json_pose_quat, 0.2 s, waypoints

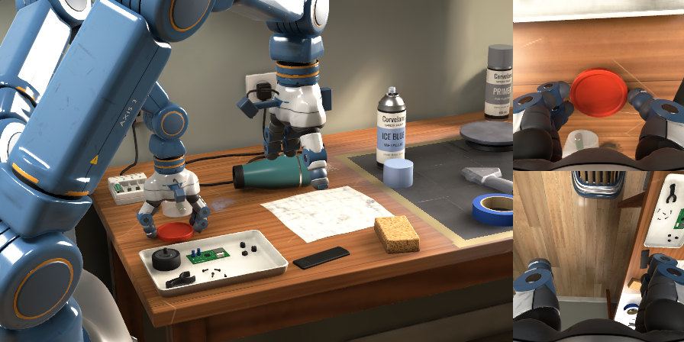R 447 20 295, 0 0 -100, 0 100 0, 115, tips 0 -72 116, 15 70 117, -15 70 117. L 364 471 27, 1 0 -100, -100 -2 -1, 70, tips 0 48 116, 15 -44 117, -15 -45 117. Camera 5 -1050 712, 31 88 -35, 94 -34 -3
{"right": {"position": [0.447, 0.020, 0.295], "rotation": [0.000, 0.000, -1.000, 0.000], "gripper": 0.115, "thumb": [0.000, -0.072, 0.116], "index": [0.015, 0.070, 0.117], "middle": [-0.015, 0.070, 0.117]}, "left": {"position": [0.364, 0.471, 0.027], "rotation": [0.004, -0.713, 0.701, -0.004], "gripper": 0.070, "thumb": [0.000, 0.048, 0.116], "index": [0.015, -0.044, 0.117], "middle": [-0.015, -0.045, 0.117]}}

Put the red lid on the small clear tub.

{"right": {"position": [0.447, 0.019, 0.295]}, "left": {"position": [0.365, 0.471, 0.033], "rotation": [0.003, -0.713, 0.701, -0.003], "gripper": 0.055, "thumb": [0.000, 0.043, 0.116], "index": [0.015, -0.040, 0.117], "middle": [-0.015, -0.041, 0.117]}}
